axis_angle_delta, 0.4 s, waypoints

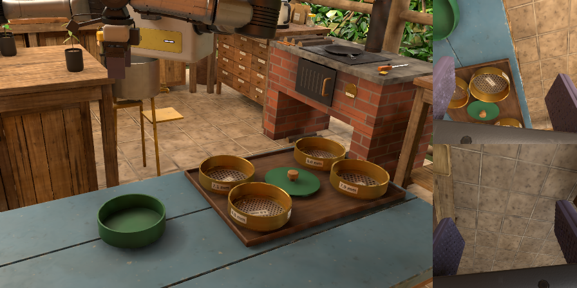R 518 -363 261, 2 1 -100, -32 -95 -2, 94. L 513 145 323, 1 -2 -100, -90 -43 0, 94. Base. Camera 1330 706 589, -84 -32 -43, -37 93 4

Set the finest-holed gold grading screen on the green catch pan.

right position: 0.1 0.0 0.0
left position: 0.9 5.8 -1.7; rotation: -0.18 -0.11 0.98 14.5; gripper: 5.4
base: 0.0 0.1 -0.1
